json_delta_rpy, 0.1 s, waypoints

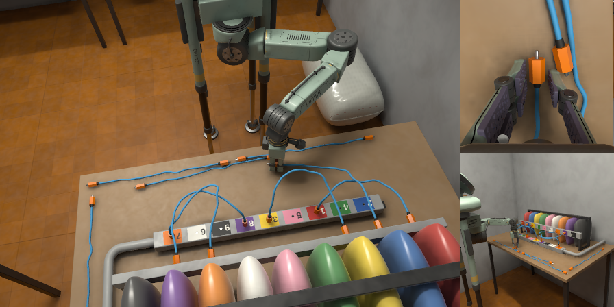R 602 79 21, 1 3 -100, -95 31 0, 26. Base. Camera 1200 -120 1078, -53 4 -85, 16 99 -5

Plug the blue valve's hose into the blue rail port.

{"arm": {"position": {"x": 0.2, "y": 1.1, "z": 0.1}, "grip": 0.00}, "base": {"forward": -0.1, "left": -0.2, "turn_left": 0.0}}
